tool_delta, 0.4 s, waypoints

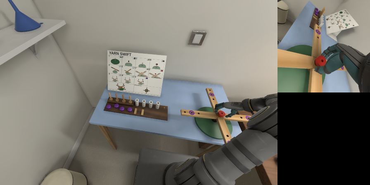R 476 567 324, 0 100 0, -78 0 62, 41, tips 13 13 105, 18 66 105, 4 66 105. Base. Camera 682, 0 76 65, 100 0 0

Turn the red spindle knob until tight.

R500499500499501432501t500500500i500501500m500500500 B500500500
